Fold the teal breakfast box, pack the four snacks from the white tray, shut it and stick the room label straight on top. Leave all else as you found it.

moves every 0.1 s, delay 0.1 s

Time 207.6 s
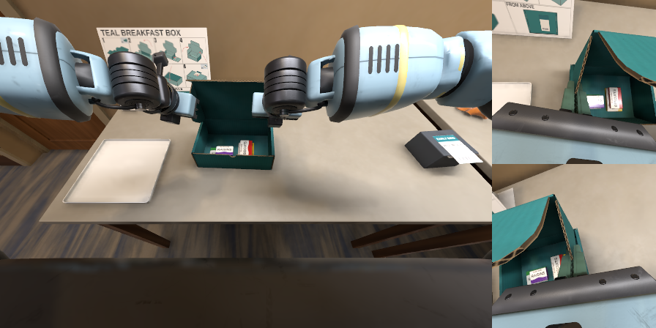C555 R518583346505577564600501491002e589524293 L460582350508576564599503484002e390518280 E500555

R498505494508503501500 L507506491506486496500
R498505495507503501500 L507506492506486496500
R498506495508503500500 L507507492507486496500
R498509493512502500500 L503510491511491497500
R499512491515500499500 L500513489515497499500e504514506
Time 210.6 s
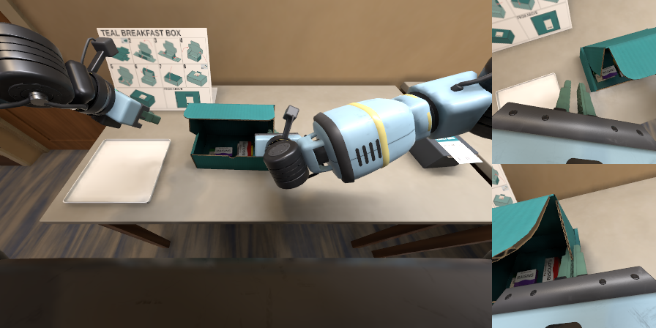C555 R518592340500548588600498501002e587530295 L441569333518582555584517448020e368520258 E500555

L505468498493517508540e508492508
L511471502492517508530
L519477506492516508500
L525484509493516507500
L529492510493516507500
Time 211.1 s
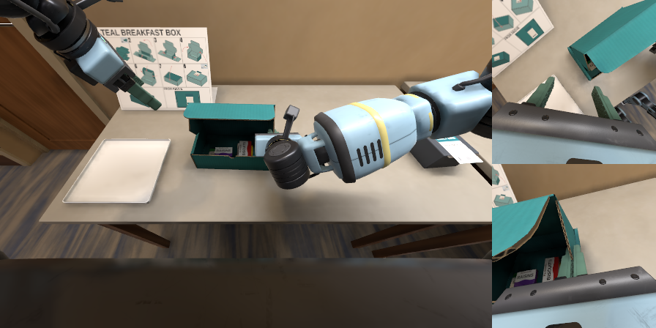C555 R518592340500547588600498502002e587529295 L448553334519592535559518421072e378512266 E500555

L531497509493516508500
L532502508493516508500
L531506508493516507500
L531509507493516507500
L531510507493515508500e541498523
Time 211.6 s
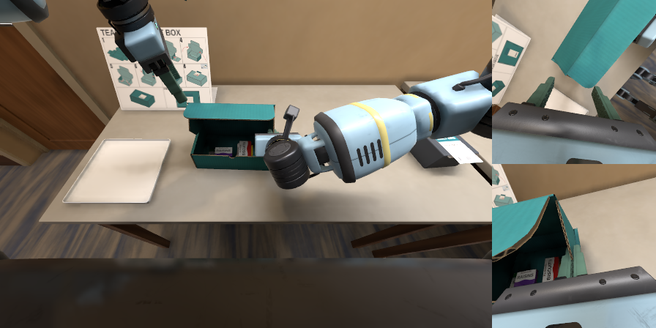C555 R519592340500547588600498502002e588529295 L465555338513598517530512405072e398509282 E500555

L531510507493515508500e543499521
L530511506493516507500e543502519
L530511506493516507500
L528511505494515507500
L518517501496509505500
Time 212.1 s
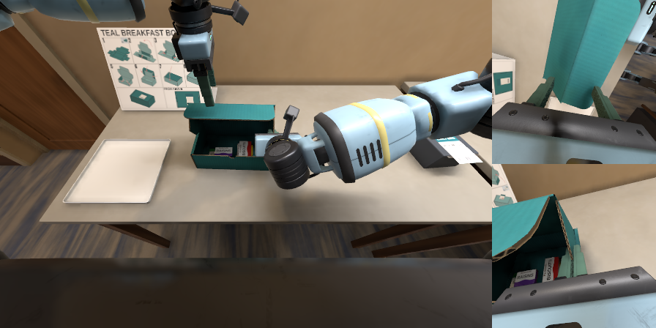C555 R519592340500547588600498502002e588530295 L481560341503600502502502400072e417510290 E500555

L506523496
L499522496
L498519498
L500518502
L500517507
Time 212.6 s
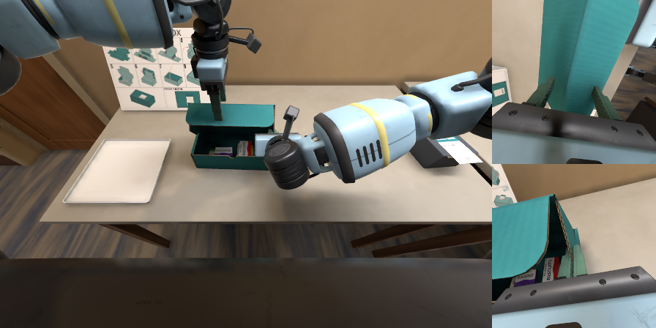C555 R519592340500547588600498501002e587530295 L483571341500600500497500400071e422515293 E500555

L500516511
L500513512501500500496
L500509506502500500500
L500505500503500500496
L500503498
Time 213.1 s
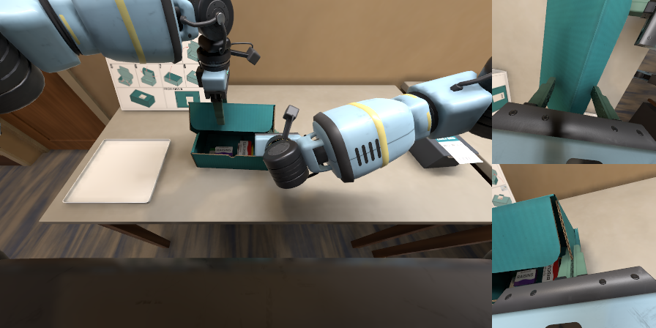C555 R519592340501548588600498501002e587530295 L484577344500600501497501400064e424519295 E500555

L500501499501500500496
hold
L500500500501500500496
hold
L500500500500500499496
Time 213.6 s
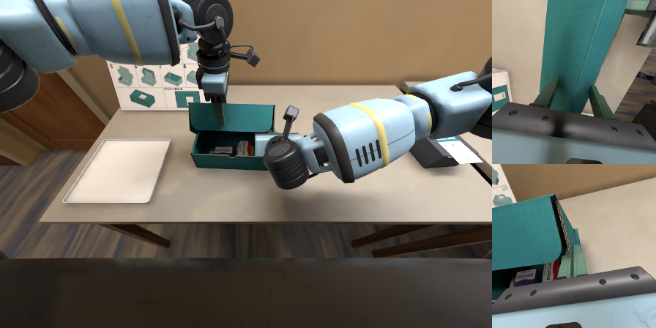C555 R519592340500547588600498501002e587530295 L483578344500600503497503400058e423519295 E500555

hold
L500501500500500500496
hold
R500500500500500500512 L501501499500500500496
hold
